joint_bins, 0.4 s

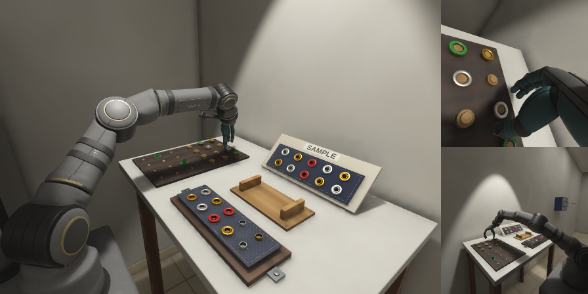R joints -45 52 -63 60 72 64 -51, 618 208 34, 0 0 -100, 77 64 0, 53, tips 13 7 104, 18 72 105, 3 72 105. Torso joints 380. Base. Camera 106 -458 359, 54 75 -38, 81 -58 0

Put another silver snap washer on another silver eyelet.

127 129 132 135 130 122 122 66 128 140 128 128 114 128 128 114 128 128 128 128 128
